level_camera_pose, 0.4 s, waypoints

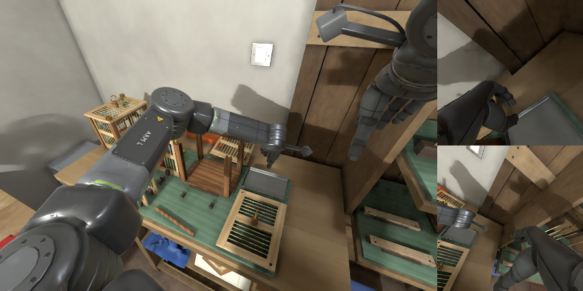R 248 191 266, 0 100 0, 61 0 80, 96, tips 15 -12 123, 21 106 124, 4 106 125, -13 107 122, -28 104 102. L 198 515 533, -8 100 3, -41 0 -91, 19, tips 15 -30 124, 24 -63 126, 6 -64 125, -10 -40 66, -21 -39 60. Base. Head 37 37. Camera 1418, -1 62 78, 100 2 0
R562548316500600500561500580096t500500500i500500500m500500500r500500500l500500500 L550629383492600503459500409019t500500500i500500500m500500500r500500500l500500500 B500500500 E500500

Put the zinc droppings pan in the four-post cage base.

L550641383492600504459500409018m501500501l500500501
